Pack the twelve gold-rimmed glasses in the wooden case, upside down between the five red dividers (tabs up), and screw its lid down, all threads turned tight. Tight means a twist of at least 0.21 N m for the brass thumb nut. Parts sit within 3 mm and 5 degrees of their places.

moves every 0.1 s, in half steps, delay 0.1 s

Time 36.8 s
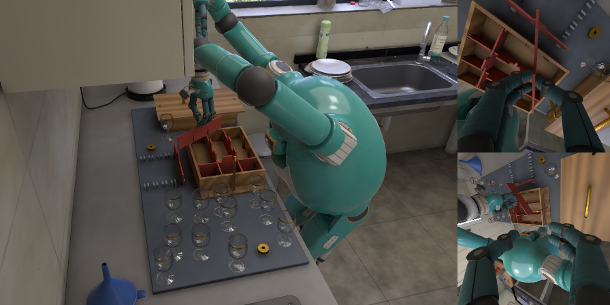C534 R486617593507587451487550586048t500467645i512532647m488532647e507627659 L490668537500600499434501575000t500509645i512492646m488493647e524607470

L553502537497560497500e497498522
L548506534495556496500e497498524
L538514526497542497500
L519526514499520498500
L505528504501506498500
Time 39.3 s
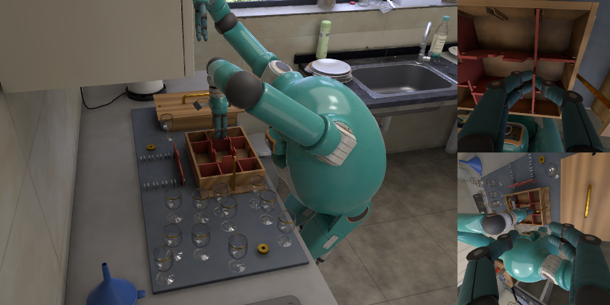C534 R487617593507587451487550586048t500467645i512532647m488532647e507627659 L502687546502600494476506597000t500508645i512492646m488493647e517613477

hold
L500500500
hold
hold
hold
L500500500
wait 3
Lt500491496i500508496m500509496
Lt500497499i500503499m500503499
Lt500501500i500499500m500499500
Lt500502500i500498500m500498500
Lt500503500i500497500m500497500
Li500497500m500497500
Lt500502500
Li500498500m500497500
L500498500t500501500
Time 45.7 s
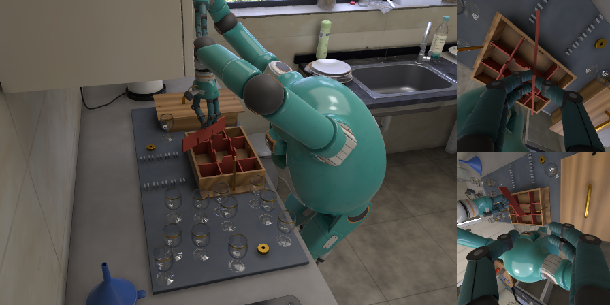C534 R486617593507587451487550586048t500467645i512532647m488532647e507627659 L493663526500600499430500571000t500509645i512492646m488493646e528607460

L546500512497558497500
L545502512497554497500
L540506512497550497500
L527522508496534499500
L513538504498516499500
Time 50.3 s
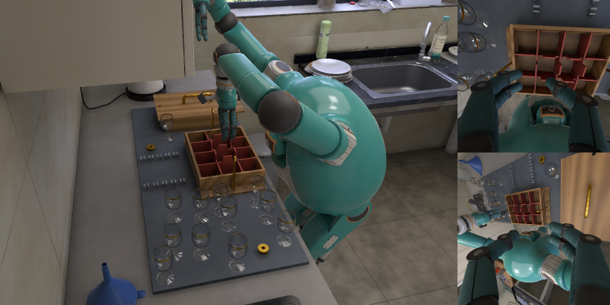C534 R486618593508587451487550586048t500467645i512532647m488532647e507627659 L508664507500600496477504597050t500535645i512467647m488467646e539612441

L508498398m500495500
L511500397502500499500
L509498396e568530441
L509498396e570528450
L508498398500500500500e568532456
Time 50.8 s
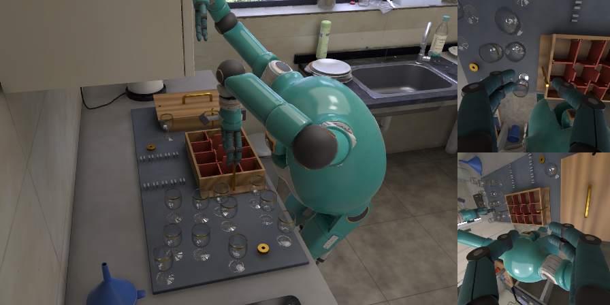C534 R487617593507587451487550586048t500467645i512532647m488532647e507627659 L510663482500600498477502597059t500539645i512463646m488462646e553619426

L509500400502500499500e564534461
L508498406
L507498423
L504500445500498500500
L503500470
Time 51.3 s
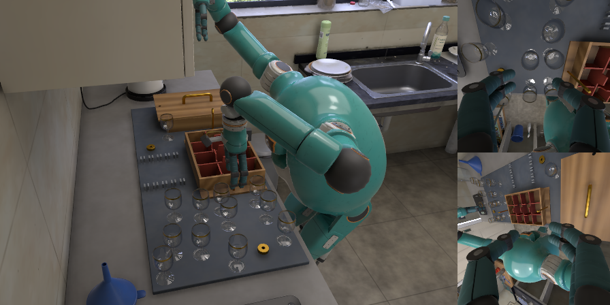C534 R487617593507587451487550586048t500467645i512532647m488532647e507627659 L512663458500600500477500597059t500539645i512462646m488462646e569627416

L502500488
hold
hold
B499500500
B491501500
L500500500 B477502500
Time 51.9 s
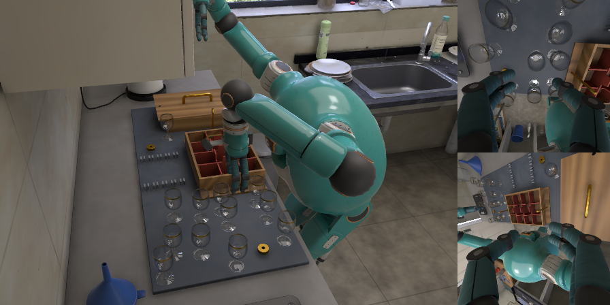C534 R487618593508587451487550586048t500467645i512532647m488532647e508627659 L513663455500600500476500597059t500539645i512462646m488462646e573629416

B466503499
B466504499
B478503499
hold
hold
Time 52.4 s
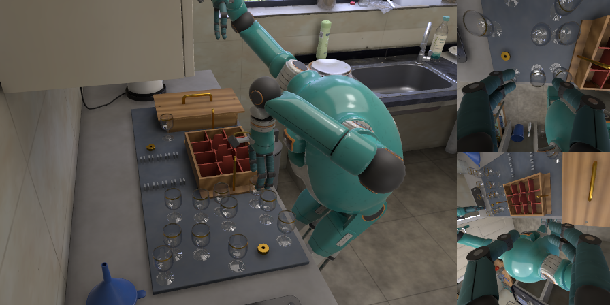C534 R503617595507587450487550586048t500467645i512532647m488532647e521627661 L528662457499600500476500597059t500539645i512462646m488462646e585629417

hold
hold
hold
hold
hold
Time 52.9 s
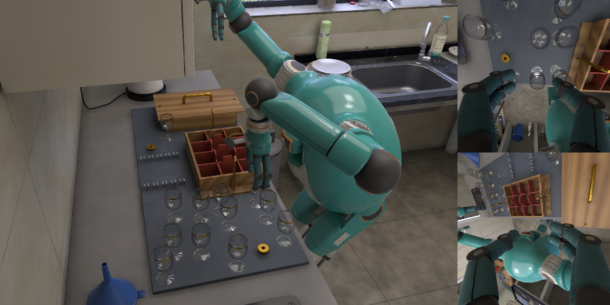C534 R501617595507587451487550586048t500467645i512532647m488532647e521627661 L526663457500600500476500597059t500539645i512462646m488462646e585629417

L501500502503512505500
L506498506507524512500
L510498507511536518500
L510500509514544523500
L510500509516550524500
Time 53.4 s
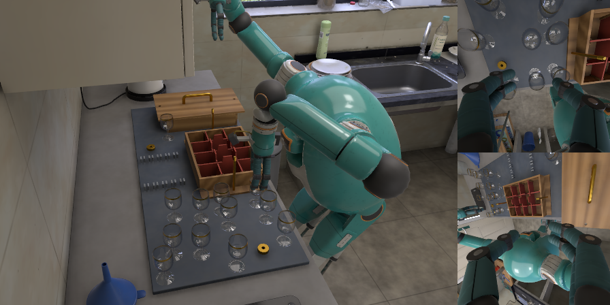C534 R500617595507587451488550586048t500467645i512532647m488532647e521627661 L527663458491599507497493600059t500539645i512462646m488462646e590630416

L511498512518552524500
L511498512517552526500
L512500510515550526500
L510500509515550526500
L510500509515552526500
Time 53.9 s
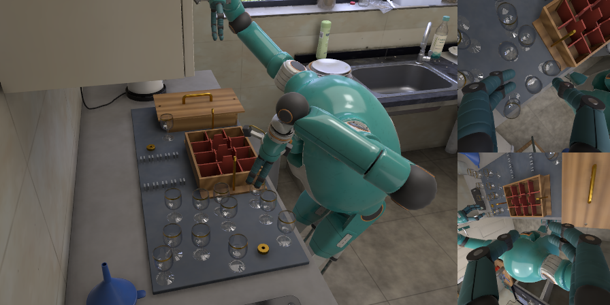C534 R500617595507587451488550586048t500467645i512532647m488532647e521627661 L529662462476593529545484588059t500539645i512462646m488462646e604636414

L510500509517552526500
L509500511518552524500
L509500511516552524500
L507502511515552526500e515516498
L507508511515552526500
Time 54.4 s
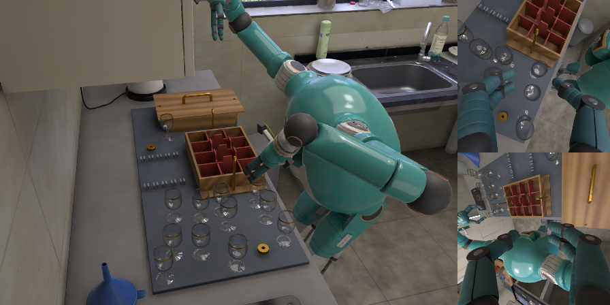C534 R500617595507587451488550586048t500467645i512532647m488532647e521627661 L532662465476581554583488554059t500539645i512462646m488462646e614640415

L508518509515548526500
L506546506511536518500
L505568506507522511500
L501564502503510505500
L500544500
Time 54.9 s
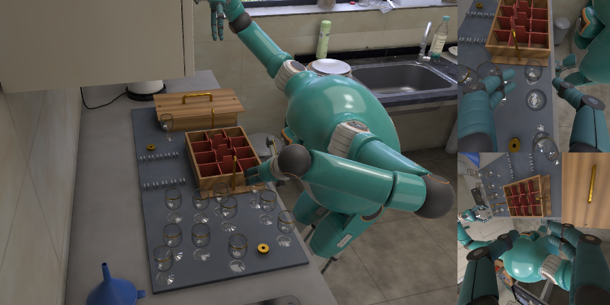C534 R500617595507587451488550586048t500467645i512532647m488532647e521627661 L533672468483570569597499524059t500539645i512462646m488462646e616643415

L500522500
hold
hold
hold
L497516516
L494532534
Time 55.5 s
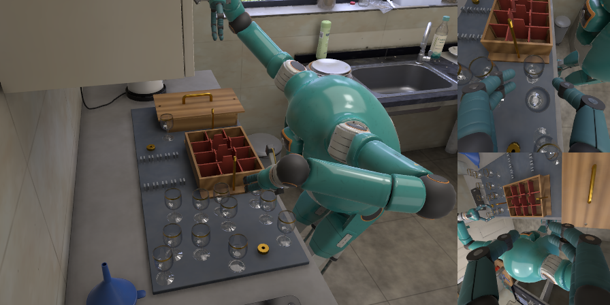C534 R500617595507587451488550586048t500467645i512532647m488532647e521627661 L533677468483571569597500524059t500539645i512462646m488462646e617643415

L492538539
L491536537t500497500i500503500m500503500
L493530531t500496500
L495522524t500497500
L497514511t500497500i500503500m500503500
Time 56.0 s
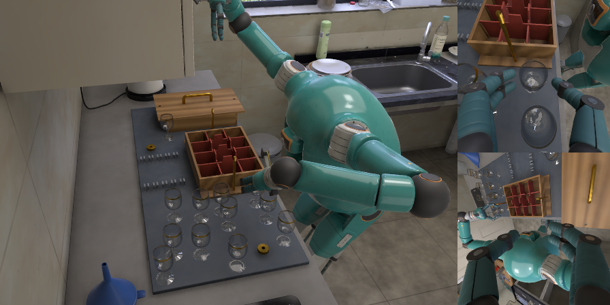C534 R500617595507587451488550586048t500467645i512532647m488532647e521627661 L531685477483571569597500524056t500537645i512464646m488464646e613642414

Lt500500501i500500501m500500501
L500500500i500501500m500501500
Lt500496500i500504500m500504500
Lt500495500i500505500m500505500
Lt500494500i500505500m500505500
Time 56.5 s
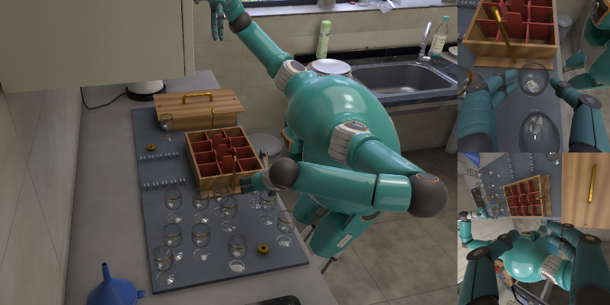C534 R500617595507587451488550586048t500467645i512532647m488532647e521627661 L531687478483571569597500524048t500533646i512468647m488468647e612641414

Lt500495500i500505500m500505500
Lt500494500i500505500m500505500
Lt500497500i500505500m500505500
Lt500497499i500502499m500502499
Lt500493498i500504499m500504499
Lt500489497i500507498m500507498
Lt500489497
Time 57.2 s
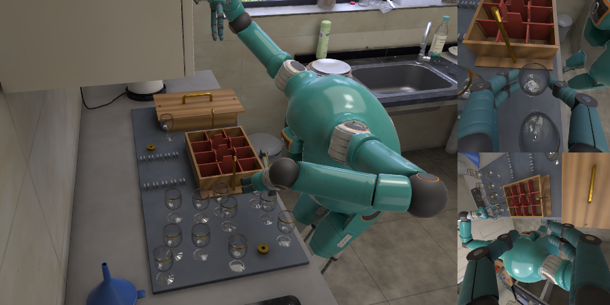C534 R500617595507587451488550586048t500467645i512532647m488532647e521627661 L531687478483571569597500524040t500529646i512472647m488472647e612641414

Lt500489497i500509498m500508498
hold
Lm500509498
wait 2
R506500475 L500480500
R512500447 L500456500
R518500422 L501432498
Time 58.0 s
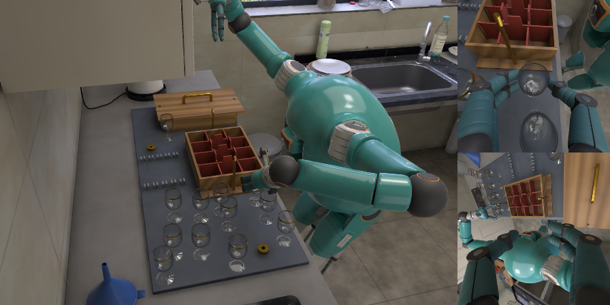C534 R501617591507587451488550586048t500467645i512532647m488532647e520627660 L531684478483571569597500524039t500528645i512472647m488472647e612641414

R523500405 L500414500
R523500396 L497400503504496495500
R524500394e469474443 L495398509508490488500
R524500394e473470437 L492420520519476470500
R523500396e472474433 L490448533532464457500
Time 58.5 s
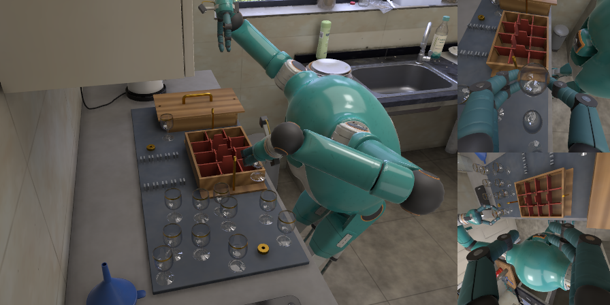C534 R507618565507587451487550586048t500467645i512532647m488532647e511622647 L530660480484569571595492529039t500528645i512472647m488472647e609639414

R522500400e475474430 L487464536536458450500
R520500408e481476433 L487470536537458447500
R515500431498498499500e489482448 L486474538538460445500
R510500455 L488478538536462444500
R505500478 L488480538535466442500
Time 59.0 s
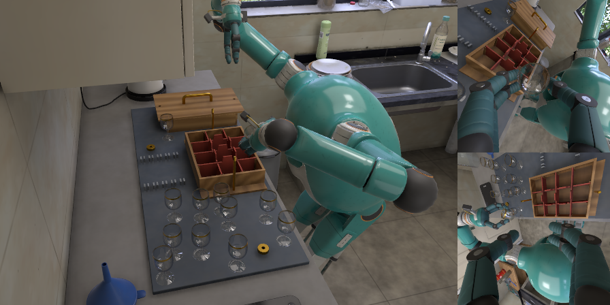C534 R512618542508587451487550586048t500467645i512532647m488532647e506615630 L527651490484551585563439548039t500528645i512472647m488472647e605638414

L488478538535470440500
L486482538538472438500
L486484538538474438500
L486486538536478438500
L487486536534482435500
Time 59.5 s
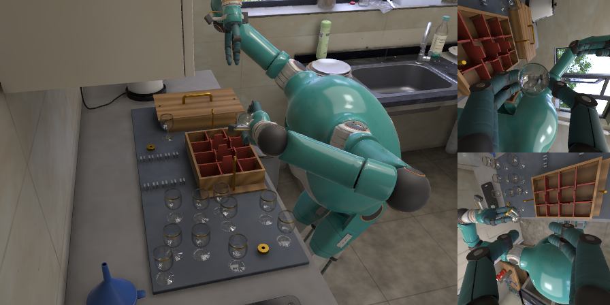C534 R513618540508586450487550585048t500467645i512532647m488532647e506614628 L523645501483527595499404528039t500528645i512472647m488472647e600637413

L486490538535486433500
L488492538537490434500e474492503
L488492538537492434500
L488492538534494435500
L486498538533498433500
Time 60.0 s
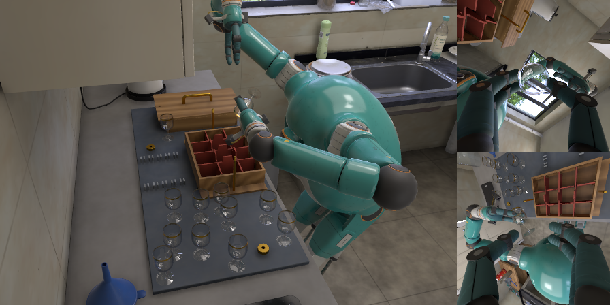C534 R513618541508586450487550585048t500467645i512532647m488532647e506614628 L520642511485507599445416498039t500528645i512472647m488472647e594636414

L486498538533502433500
L486500538533506433500
L488502538535508433500e447498509
L489502536534510437500
L490502533530510442500
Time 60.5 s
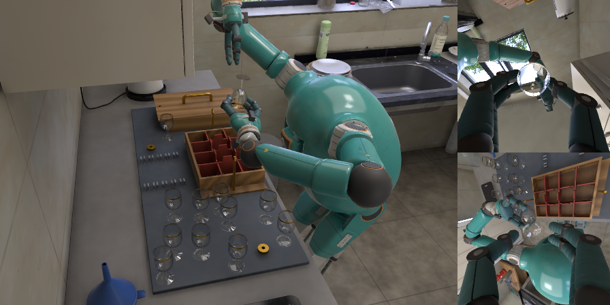C534 R513618541508586450487550585048t500467645i512532647m488532647e506614628 L517642521487485598407468482039t500528645i512472647m488472647e582636415

L492502525522508455500
L495500517515504471500
L498500508507502485500
L499500502
hold
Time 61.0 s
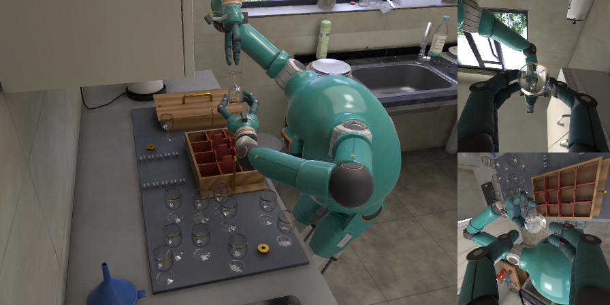C534 R513618541508586450487550585048t500467645i512532647m488532647e506614628 L515642526485474596401501485039t500528645i512472647m488472647e573637417

hold
R497514495
R497528491499500498500t500501500m500499500
R497530489t500504499i500497499m500497499
R498526487t500501500i500499500m500499500
R500522487t500503500i500497500m500497500
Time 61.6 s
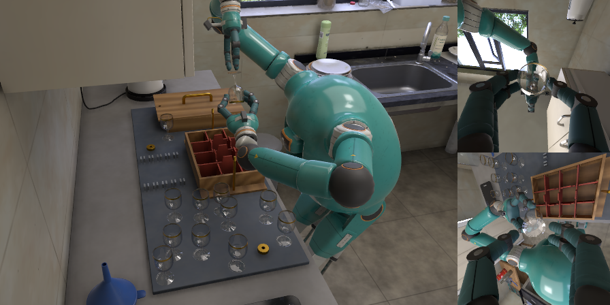C534 R512623539509586450487551585045t500469645i512531646m488530646e504617628 L515642526485475596401500485039t500528645i512472647m488472647e573637417

R501518490t500499501i500500501m500500501
R502510494
Rt500499500m500501500
hold
Rt500505500i500495500m500495500
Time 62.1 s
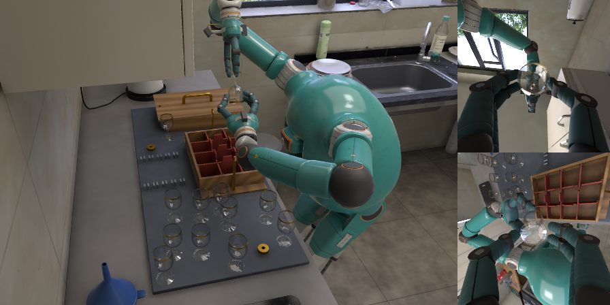C534 R513626537509586450487551585045t500468646i512531647m488530647e503618628 L515642526486475596401500485039t500528645i512472647m488472647e573637417

Ri500494500
Rt500505500m500495500
Rt500501499i500499499m500499499
Rt500504499i500498499m500497499
hold
Rt500505499i500497499
hold
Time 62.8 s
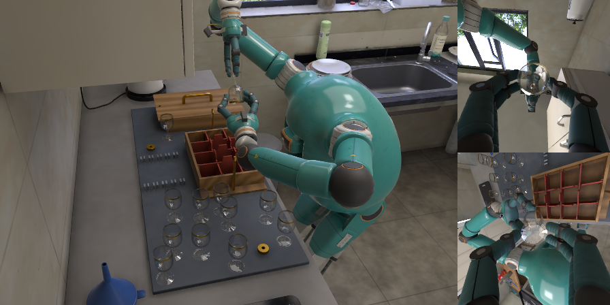C534 R513626537509586450487551585039t500472645i512527646m488527647e503618628 L515642526486475596401500485039t500528645i512472647m488472647e573637417

hold
Lt500495499i500505499m500504499
Lt500499500i500501500m500501500
Lt500502500i500498500m500498500
Lt500503500i500497500m500497500
Lt500504500i500496500m500496500
Lt500506500i500494500m500495500
Li500496500
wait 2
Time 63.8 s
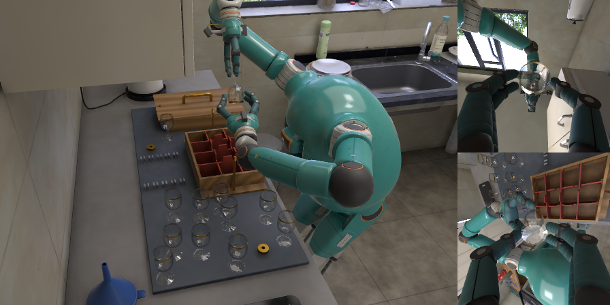C534 R513626537509586450487551585039t500472645i512527646m488527647e503618628 L515642526486475596401500485051t500535646i512466647m488467647e573637417

hold
L502500486t500503500i500496500m500496500
L505498462
L509498444495496511500i500497500
L508498440482488530500
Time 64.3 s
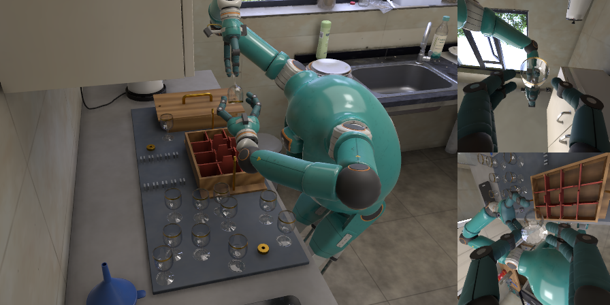C534 R512626537509586450487551585039t500472645i512527646m488527647e503618628 L516641520485475596401499485058t500538646i512463647m488463647e577637416

L506496447471482546500
L503496461464478556500
L501500471462476562500
L502500471462476564500
R500504494502504499500 L502502465459478561500
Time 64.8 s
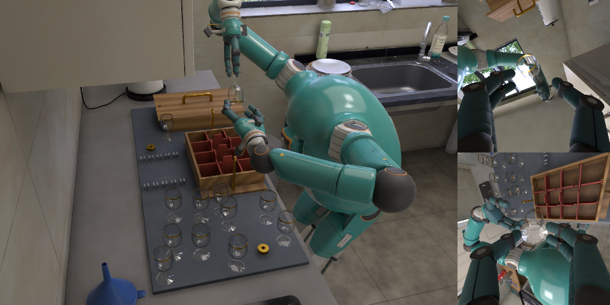C534 R512626537509586450487551585039t500472645i512527646m488527647e503618628 L517642508473496596422443475059t500539646i512462647m488462647e597638413

R499512483507510498500 L503504457455482559500
R499524470513518498500 L505506449453488559500
R496532457520524498500 L505508441449492558500e551516503
R496536451525530495500 L504510439447492557500
R497538447525532495500 L505510437448494555500
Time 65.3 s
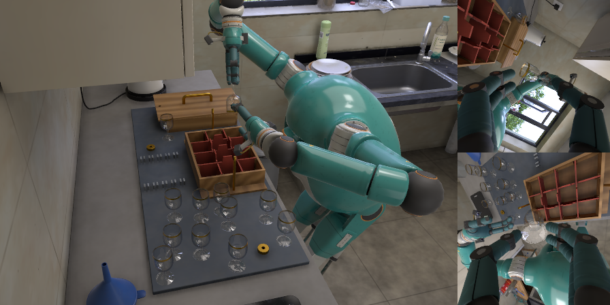C534 R512632530504591459501541591039t500472645i512527646m488527647e503615621 L517643495459516590462408499059t500539646i512462647m488462647e609640414

R497538447525532495500 L507512437444500552500
R495540448526534496500 L507516437441504549500
R495540448526534496500 L505518437440508546500
R495542446525532495500 L505520435439510544500e520512504
R495542448524530497500 L505522435437512541500
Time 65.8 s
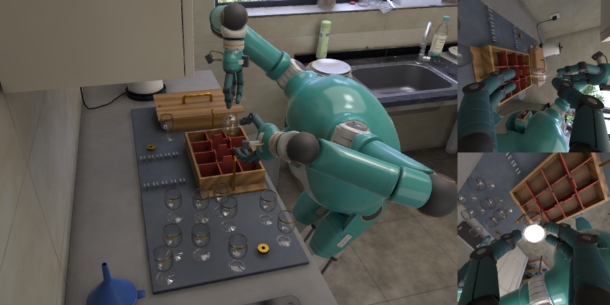C534 R511643516499598483532517593039t500472645i512527646m488527647e505610599 L519648478448539576508413549059t500539646i512462647m488462647e620643416

R496544451524530497500 L505522435436516539500
R498550460518526497500 L503526434435522535500
R497560474511516497500 L504530432434526530500
R497560489507508498500e494516486 L503538434433530528500
R499548498 L503544434434530526500
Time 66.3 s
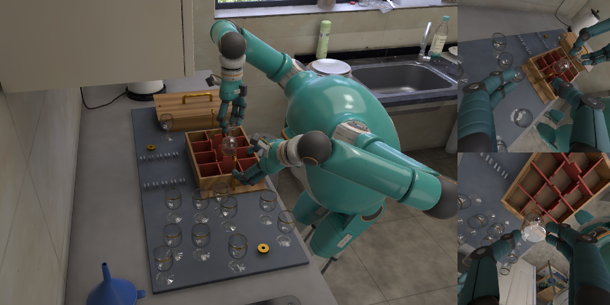C534 R510657506500600500551500586039t500472645i512527646m488527647e507612581 L520655459444561556543464583059t500539646i512462647m488462647e623645416

R501530498 L502560446446526519500
L500580466465516512500e518514503
R500502500 L498580485481508507500
L499560496
L500536500
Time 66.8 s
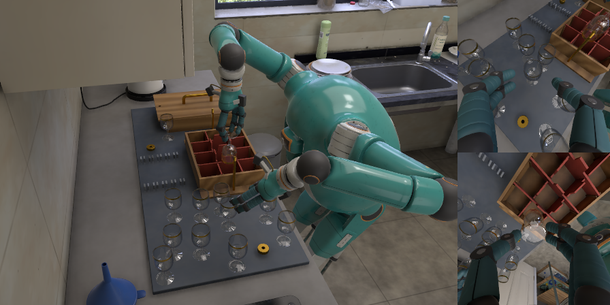C534 R510662506500600500552499586039t500472645i512527646m488527647e506614580 L520674449443571542559500580059t500539646i512462647m488462647e626647417

L499514502
hold
hold
L500500500
R501504498 L492508506
R502512492503500497500 L479524514
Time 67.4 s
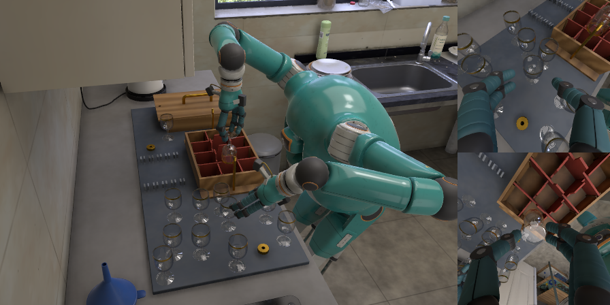C534 R510662506500600500552500586039t500472645i512527646m488527647e506614580 L520677449443571542559500581059t500539646i512462647m488462647e627647418

R503526490 L470534522
R500542494 L468538522
R498552499 L471532520t500498500i500501500m500501500
R499556502 L478528516t500494499i500504499m500504499
R500550500 L486518510t500495500i500505500m500505500
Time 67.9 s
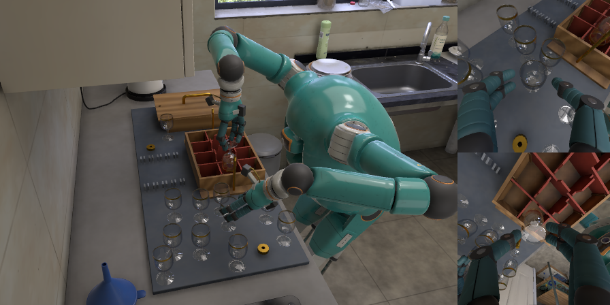C534 R511671505502600502552497586039t500472645i512527646m488527647e504618579 L513685454443571542559500581059t500539646i512462647m488462647e620644416

R500540500 L494508505t500495500i500505500m500505500
R500524500 Lt500495500i500505500m500504500
R500510500 Lt500495500i500505500m500505500
Lt500495500i500505500m500505500
Lt500495500i500505500m500505500
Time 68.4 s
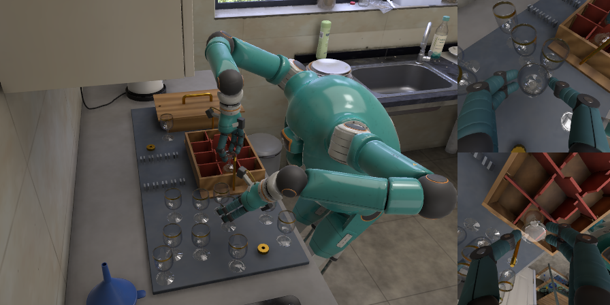C534 R511679505502600502552498586039t500472645i512527646m488527647e502622579 L511687455443571542559500581045t500531645i512469646m488468646e618643415

Lt500501500i500500501m500505500
Lt500498500i500502500m500501500
Lt500494498i500504499m500503499
Lt500489497i500507498m500505499
Lt500489497i500507498m500506498
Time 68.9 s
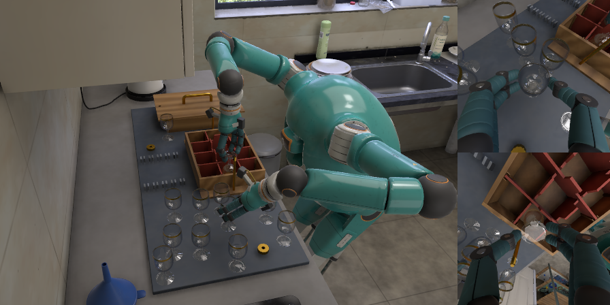C534 R511679505502600502552498586039t500472645i512527646m488527647e502622579 L511687455443571542559500581040t500529645i512471647m488471647e618643415

Li500508498m500508498
hold
R502502501
R502506501501500498500 Lm500507499
R500508500
R500508500
